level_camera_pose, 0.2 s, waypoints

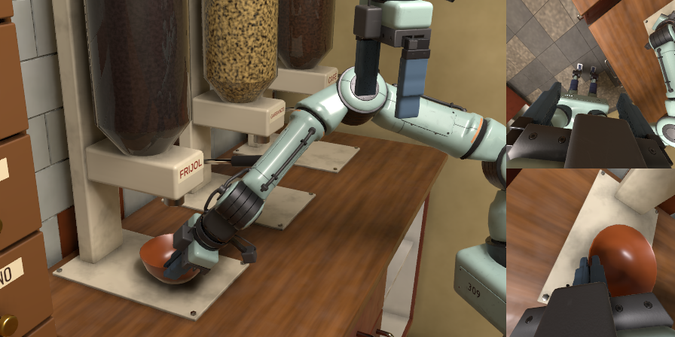R -144 627 1006, -57 76 31, -8 -42 90, 6. L 172 215 765, 0 100 0, -32 0 95, 94. Camera 1467, 0 38 92, 100 -1 0
R464657501443576531492458590006 L543554441500600500468500595094

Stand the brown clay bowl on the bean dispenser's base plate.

R464657501443576531492458590000
